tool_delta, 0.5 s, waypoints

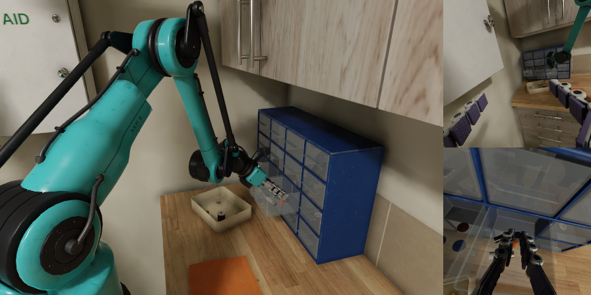R 185 479 781, 72 67 18, 25 0 -97, 12. L -599 244 659, 82 7 57, 57 -2 -82, 116. Camera 625, -1 37 93, 100 3 0

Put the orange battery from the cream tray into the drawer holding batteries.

R499500501500500500513 L500500500500500500500
